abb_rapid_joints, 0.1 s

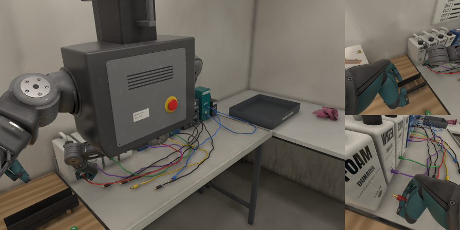R joints 23 -2 -64 71 -6 -95 163, 446 38 46, 39 27 -88, -4 -95 -30, 0, tips 19 36 106, 18 57 107, 7 45 63, -10 43 55. L joints -50 51 24 141 60 -57 29, 300 273 249, -20 -41 -89, -98 8 18, 11, tips 17 -29 106, 17 -66 108, 7 -43 74, -10 -40 66. Torso joints 546. Base. Camera -591 389 789, 68 -62 -39, -68 -73 -3
T_ROB_R: MoveAbsJ [23.2,-2.3,-64.1,71.4,-5.6,-94.7,163.1], vmax, fine, tool0;
T_ROB_R: g_MoveTo 0.4;
T_ROB_R: Set_thumb [18.9,35.6,105.6];
T_ROB_R: Set_index [18.5,57.3,107.5];
T_ROB_R: Set_middle [6.7,44.7,62.7];
T_ROB_R: Set_ring [-9.9,43.4,55.4];
T_ROB_L: MoveAbsJ [-49.7,51.1,24.1,140.9,60.1,-56.8,29.3], vmax, fine, tool0;
T_ROB_L: g_MoveTo 10.6;
T_ROB_L: Set_thumb [16.9,-28.9,106.2];
T_ROB_L: Set_index [17.4,-65.5,107.7];
T_ROB_L: Set_middle [6.7,-43.3,74.0];
T_ROB_L: Set_ring [-10.0,-40.4,65.9];
Set_torso [546.2];
Set_base [0.0,0.0,0.0];

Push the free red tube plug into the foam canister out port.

T_ROB_R: MoveAbsJ [27.3,-2.2,-66.3,66.4,0.7,-90.4,164.2], vmax, fine, tool0;
T_ROB_R: g_MoveTo 0.0;
T_ROB_R: Set_thumb [22.1,55.1,93.1];
T_ROB_R: Set_index [22.9,38.8,94.6];
T_ROB_R: Set_middle [6.7,44.6,62.7];
T_ROB_L: MoveAbsJ [-49.8,51.1,24.3,141.0,60.3,-56.9,29.3], vmax, fine, tool0;
T_ROB_L: g_MoveTo 11.0;
T_ROB_L: Set_thumb [16.5,-28.9,106.3];
T_ROB_L: Set_index [17.2,-65.4,107.6];
T_ROB_L: Set_middle [6.7,-43.7,73.5];
T_ROB_L: Set_ring [-10.0,-40.4,65.4];
Set_base [0.0,-0.2,0.0];
